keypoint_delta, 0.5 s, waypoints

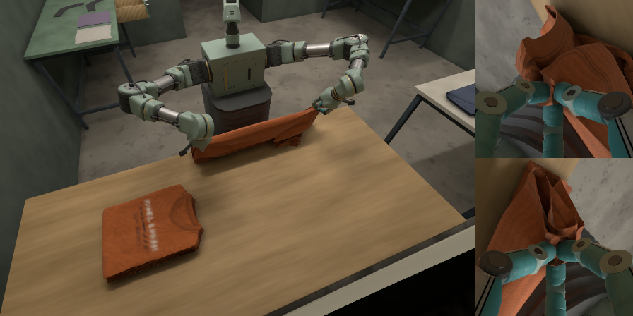R -177 714 638, -19 85 49, -30 -52 80, 3, tips 0 -6 146, 8 6 146, -9 7 147. L 364 713 843, -19 85 49, 30 52 -80, 3, tips 0 8 146, 9 -7 146, -8 -5 146. Base. Camera 893, -2 79 61, 100 2 0

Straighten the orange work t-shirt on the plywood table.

R544624385509516477488479530t500529479i469480470m535478468 L544624385509516476490483526t500473480i468520470m533520470 B500500500
